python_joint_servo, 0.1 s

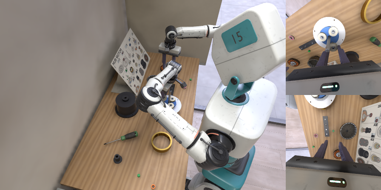R joints 107 46 -103 83 -79 91 -63, 525 -290 162, 0 0 -100, 99 15 0, 48. L joints 110 -2 -106 90 99 -75 91, 436 -74 129, 20 1 -98, -5 100 0, 36. Torso joints 378. Base. Camera 54 625 1052, 40 -52 -75, -82 -57 -4
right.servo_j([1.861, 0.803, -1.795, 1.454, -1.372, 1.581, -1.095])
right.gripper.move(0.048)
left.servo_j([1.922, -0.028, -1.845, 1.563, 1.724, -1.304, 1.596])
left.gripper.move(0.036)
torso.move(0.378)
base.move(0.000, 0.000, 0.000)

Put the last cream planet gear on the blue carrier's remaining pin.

left.servo_j([1.918, -0.029, -1.848, 1.567, 1.719, -1.300, 1.602])
left.gripper.move(0.001)
